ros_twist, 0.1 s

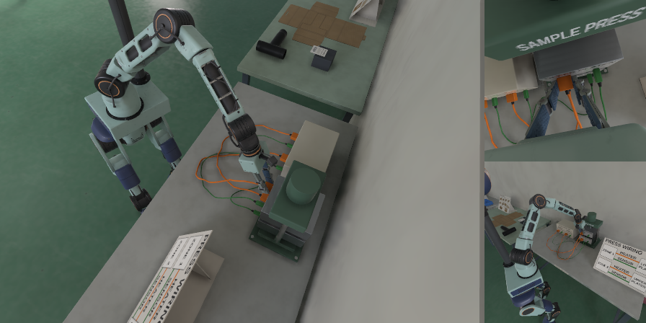R 658 208 169, 39 16 -90, 39 -92 0, 33. Base. Camera 923 -224 1071, -37 40 -84, 66 74 6

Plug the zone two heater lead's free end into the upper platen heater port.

twist: {linear: {x: 0.000, y: 0.000, z: 0.000}, angular: {x: 0.00, y: -0.02, z: 0.00}}
gripper: {position: 0.048}
cmd_vel: {linear: {x: 0.000, y: 0.000}, angular: {z: 0.00}}
